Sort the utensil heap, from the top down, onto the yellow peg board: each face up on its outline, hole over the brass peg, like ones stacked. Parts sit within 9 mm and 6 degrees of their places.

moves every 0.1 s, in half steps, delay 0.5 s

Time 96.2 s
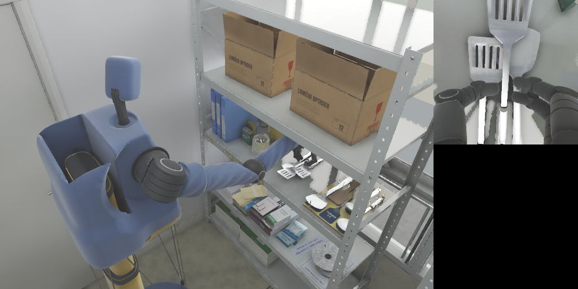C538 R620836630481598492437494577022t500477658i515521660m485522660e535778549

R496498500t500504501i500496501m500496501
hold
Rt500504500i500495500m500495500
Rt500504500i500495500m500495500
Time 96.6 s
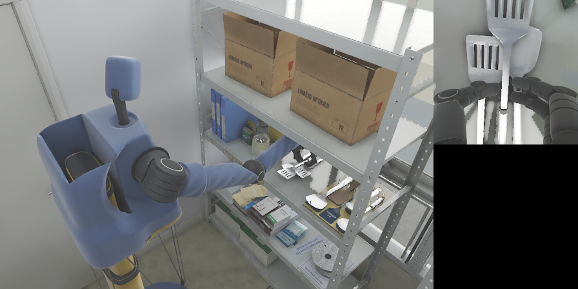C538 R620837630482598492437494577019t500478658i515519659m485520659e535778549

Rt500504500i500495500m500495500
Rt500504500i500495500m500495500
Rt500498500i500499500m500495500
Rt500502498i500497498m500498498
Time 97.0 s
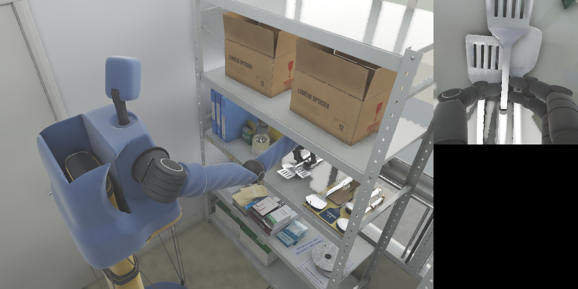C538 R620837630482598492437494577010t500482658i515515660m485516660e534778549

Rt500506496i500495497m500496497
Rt500510494i500493496m500495496
Rm500494496
Rt500511494i500492495m500493496
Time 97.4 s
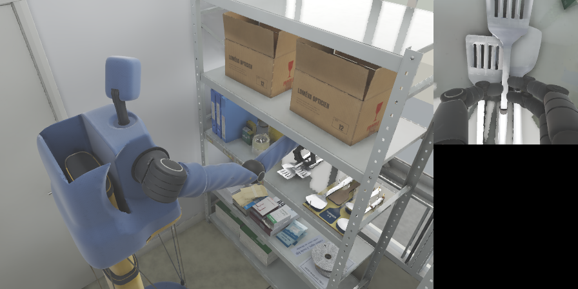C538 R620837630482598492437494577005t500484660i515511661m485511661e534778549

hold
hold
Ri500492496
hold
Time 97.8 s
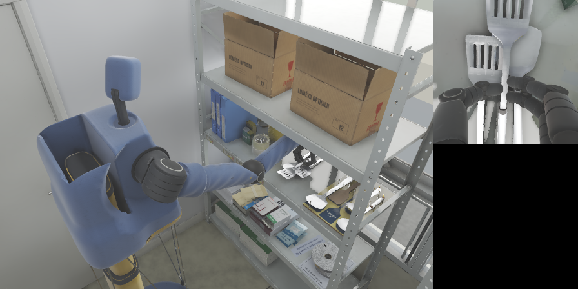C538 R620837630481598492437494577005t500484659i515511661m485511660e534778549

R498492500
R498488500
R496480500
R496476498
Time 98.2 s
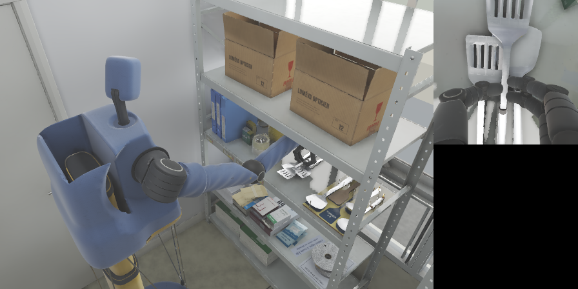C538 R620837630482598492437494577005t500484659i515511661m485511660e535778549

R496472498
R496470500
R498478500
hold
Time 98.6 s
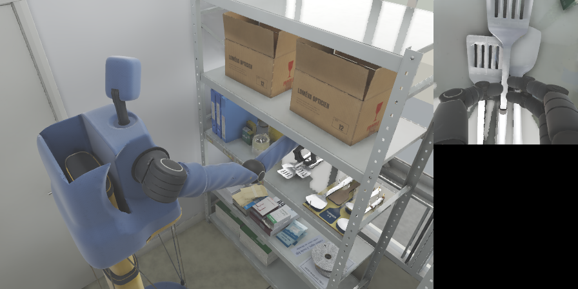C538 R620836630481598492437494577005t500484659i515511661m485511660e535778549

hold
R496496500
R496494496
R504492484500500498500
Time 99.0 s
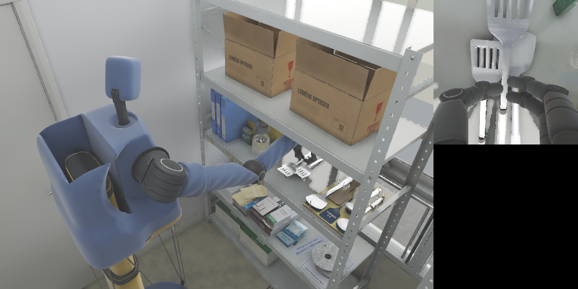C538 R620830630482598492437494577005t500484659i515511661m485511660e535778549

R514490468502500494500
R526488446502500492500
R532486430502502492500
R538482422504502492500
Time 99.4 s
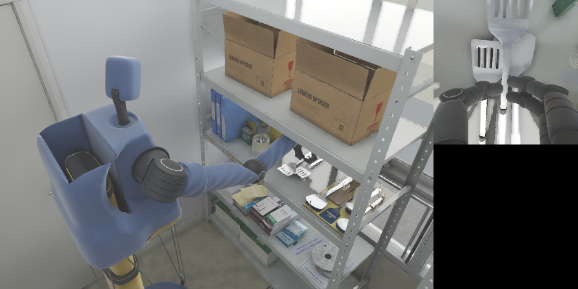C538 R620830630482598492437494577005t500484659i515511661m485511660e535778549

R540484420502502492500
R542484418500502492500
R540484420500502494500e528508452
R540486418500502494500e528506452
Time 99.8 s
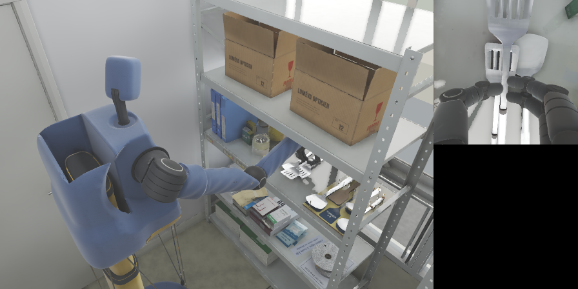C538 R626828619487599494437496578005t500484659i515511661m485511660e537785540

R540486420498502494500e524504454
R542484418498502494500e524500456
R542486420498502496500
R542488420496502496500
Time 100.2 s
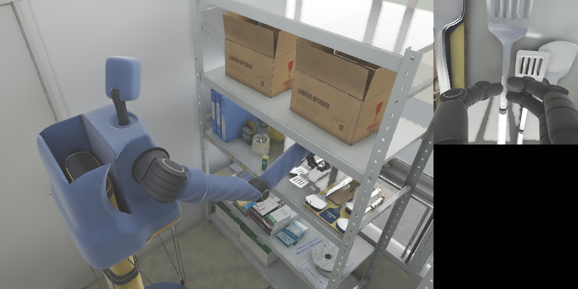C538 R636825601493600496438498578005t500484659i515511661m485511660e541792528

R540490420
R542490418496502498500
R542490420
R540492422496502500500
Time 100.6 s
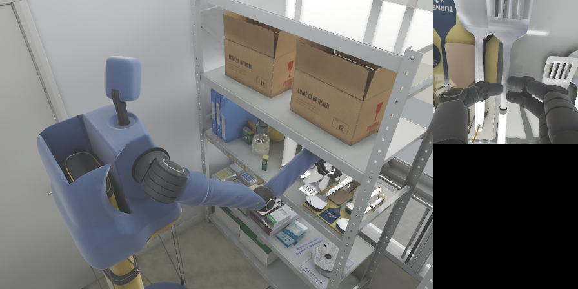C538 R645823586496600496439501579005t500484659i515511661m485511660e544794519

R536494428
R528494442496500502500
R518496460
R508494480
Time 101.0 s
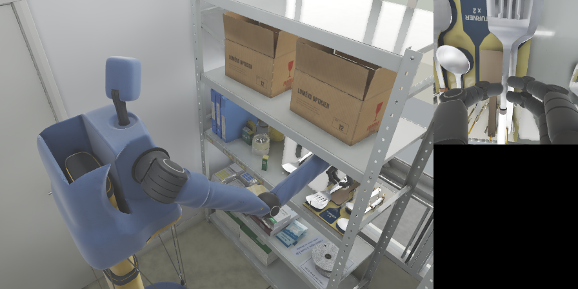C538 R657822566498600494440504580005t500484659i515511661m485511660e550793508

hold
hold
R496496500
hold
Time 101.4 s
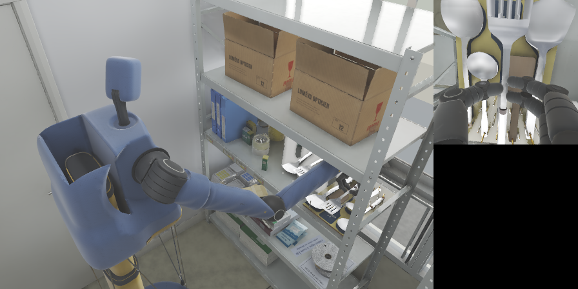C538 R664822553496600492440504580005t500484659i515511661m485511660e554791502

R496502498504502500500
R496508498508502502500
R496510500508500502500
R496506502
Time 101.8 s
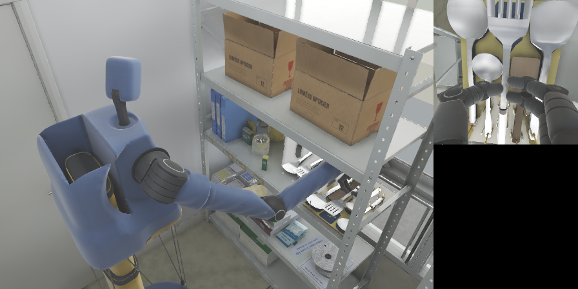C538 R664822552497600491440505580005t500484659i515511661m485511660e554791502

R496506502502500500500
R498504500
R498508498
R496512500498500500500
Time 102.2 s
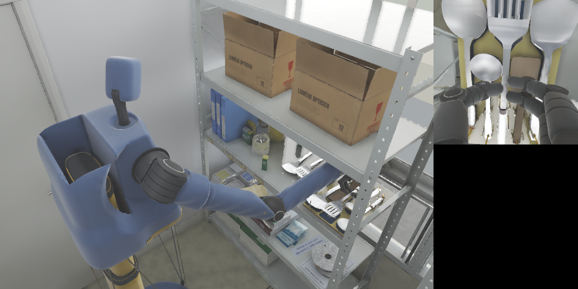C538 R664824552495600496441500581005t500484659i515511661m485511660e552792503

R496516500496500502500
R498518500496500502500
R498518500496500502500
R496518502496500502500
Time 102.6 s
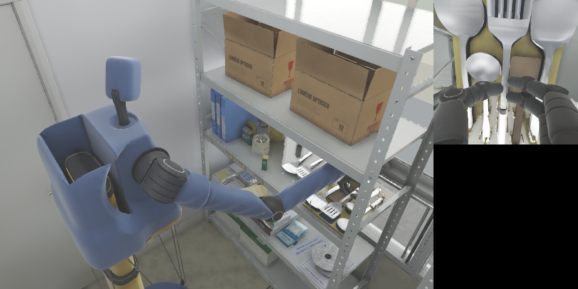C538 R664826552495600497441499581005t500484659i515511661m485511660e552793503

R496516500496500500500
R496514500496500500500
R496506500
hold
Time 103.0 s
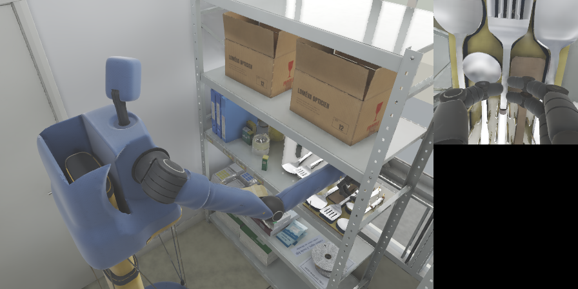C538 R664831552493600494441501581005t500484659i515511661m485511660e552793504

hold
hold
Rt500505497i500496498m500496498
Rt500501500i500499500m500499500
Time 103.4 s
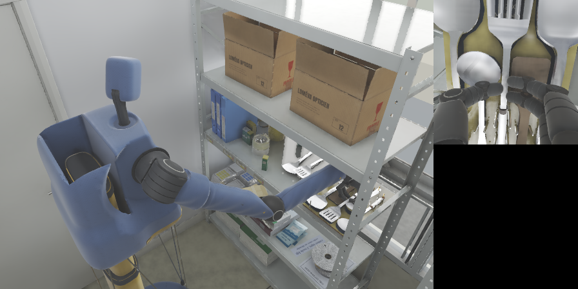C538 R664835552493599491441503581005t500484659i515511661m485511660e552792504

Rt500498500i500502500m500502500
Rt500497500i500503500m500503500
Rt500495500i500505500m500505500
Rt500492501i500509500m500509500
Rt500492500
Rt500496499i500505499
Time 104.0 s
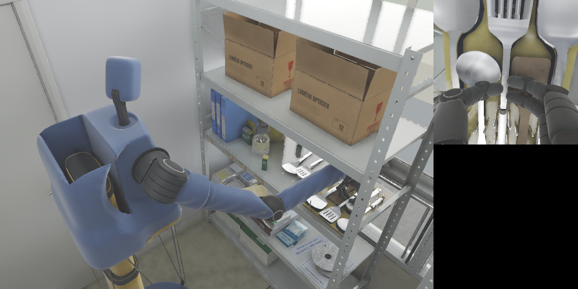C538 R664835552493599492441502581005t500484660i515511661m485511661e552792504

Rt500499499
Rt500501499
Rt500501500
Rt500501500
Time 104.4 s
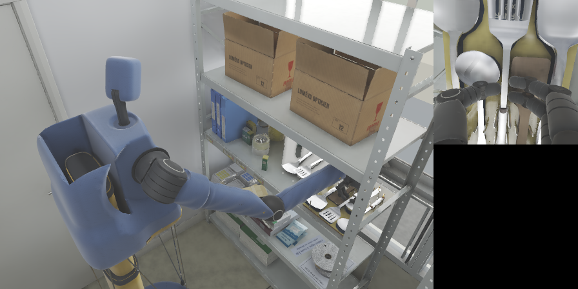C538 R664835552493599492441502581015t500479660i515516661m485516660e552792504

hold
hold
R496484504
R494472512
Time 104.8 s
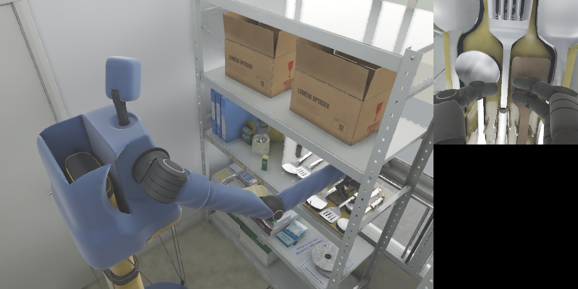C538 R664835552493599492441502581023t500475658i515521660m485521660e552792504

R488472538502500500500t500501500
R480480564504500502500
R472482588504500502500t500501500
R468482600506500502500
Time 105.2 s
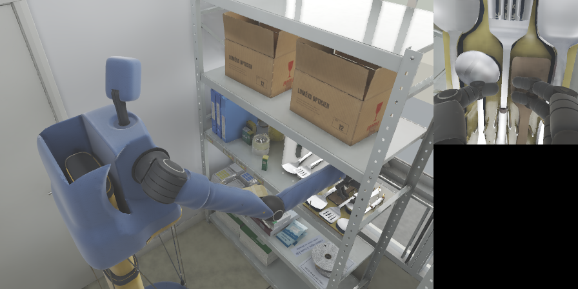C538 R664834552493599492441502581023t500476658i515521660m485521661e552792504

R466486604506500502500
R466488604508498504500e498458566
R466490604508498504500e496454568
R466492604508500502500e492454568
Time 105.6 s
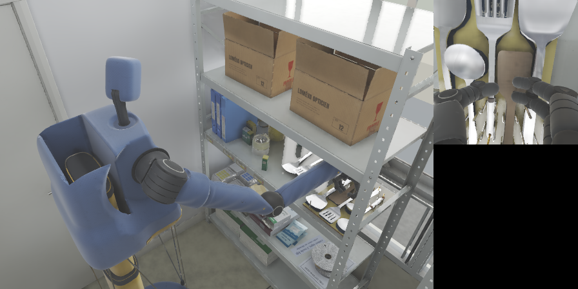C538 R661830565491599494441500581022t500477658i515521660m485521660e552789511

R464496604508500502500
R466498602506500502500
R468502600506500502500
R468506596506500500500
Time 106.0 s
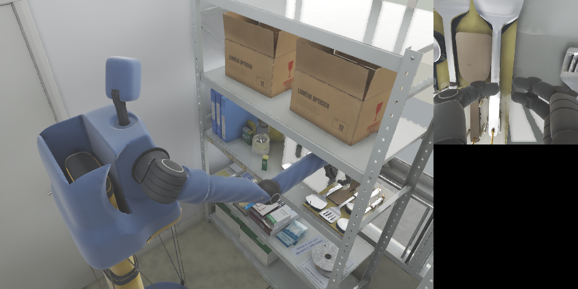C538 R654828588489599499440494580022t500477658i515521660m485521660e549783525

R468514590504498500500
R472514580504498500500
R476510564
R482508542
